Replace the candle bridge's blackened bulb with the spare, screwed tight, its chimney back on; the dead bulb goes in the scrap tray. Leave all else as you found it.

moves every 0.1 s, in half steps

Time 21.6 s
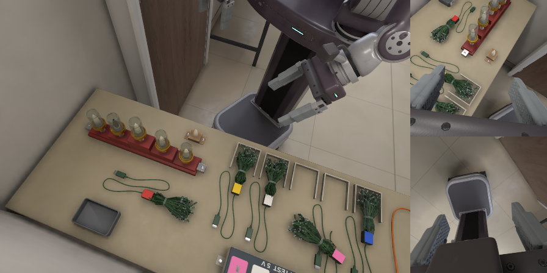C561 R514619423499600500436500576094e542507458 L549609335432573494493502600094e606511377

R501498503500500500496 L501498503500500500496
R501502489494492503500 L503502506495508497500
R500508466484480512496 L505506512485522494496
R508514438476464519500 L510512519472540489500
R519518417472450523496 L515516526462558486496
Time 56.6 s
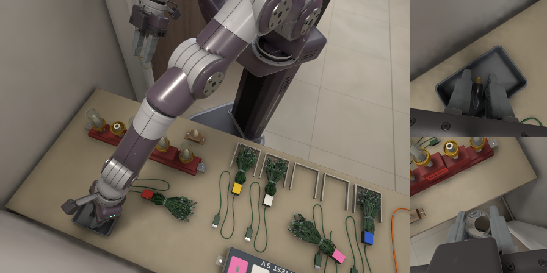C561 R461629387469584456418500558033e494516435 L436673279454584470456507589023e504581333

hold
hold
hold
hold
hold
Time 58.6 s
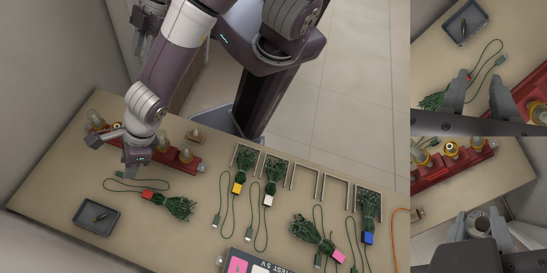C561 R461630387469584456418500558033e495517435 L464641307468593480470510595034e519539349

L581458582507514483500
L580456584507514483500
Re499500497 L578462583508514481500e541440542
Re500500500 L578468583508516481500e533438536
L582476585508516481500
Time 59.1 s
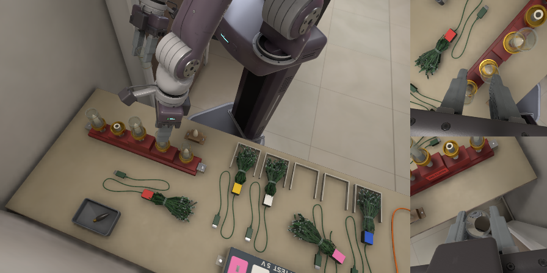C561 R461629387469584456418500558033e495517436 L484631328479597488484509598034e531524361

L582494585510518481500
L579514581510520481500
L569538571509518480500
L554558556508516481500
L537574540508514486500
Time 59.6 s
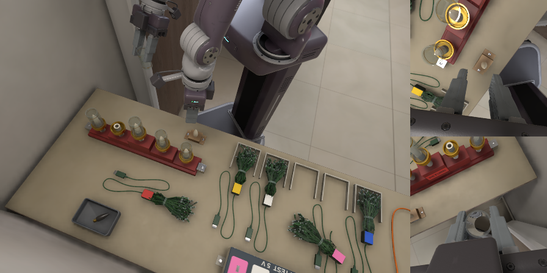C561 R461629387469584456418500558033e495517436 L501639345494600497500503600034e535521366

L524580527506510489500
L517580516504508493500
L510572510503506495500
L508552506502502496500
L504532505
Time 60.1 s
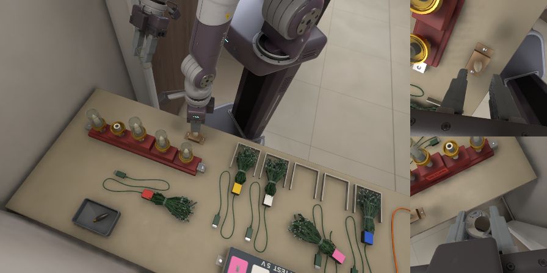C561 R461629387469584456418500558033e495517436 L504657348500600500505500600034e524533360

L501514503500500500500
hold
hold
hold
L500506500500500500496
L501516498
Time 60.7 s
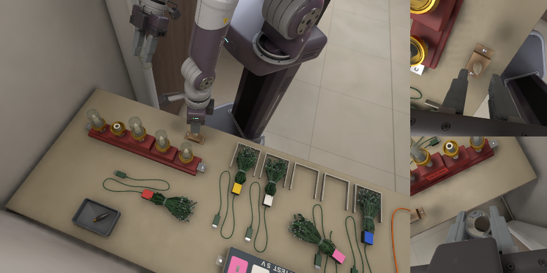C561 R461629387469584456418500558033e495517436 L504659348500600500505500600030e522535359

L501530498500500500495
L501538498
L502544501
L502542501
L502532501
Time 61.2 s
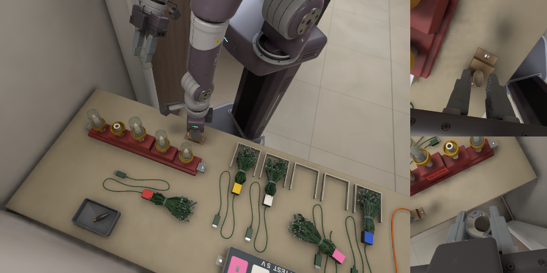C561 R461629387469584456418500558033e495517436 L504669347501600500505500600025e518544356

L502520501499498502500
L501510503
hold
hold
L502498501500500500496
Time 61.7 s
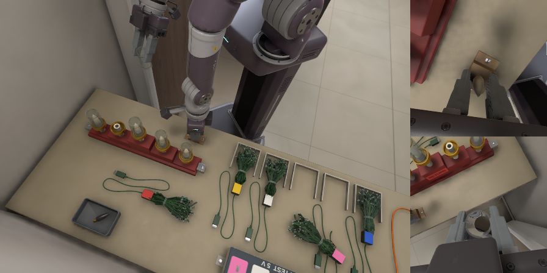C561 R461629387469584456418500558033e495517436 L504672348500600500504500600025e516546355

hold
L502498501500500500496
hold
L502498501500500500496
hold
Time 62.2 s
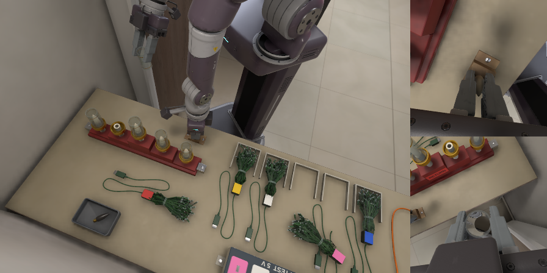C561 R461629387469584456418500558033e495517436 L504672348500600500505500600014e516546355

L501498503500500500496
hold
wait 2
L500488500
L500474500
L498452504500502500500
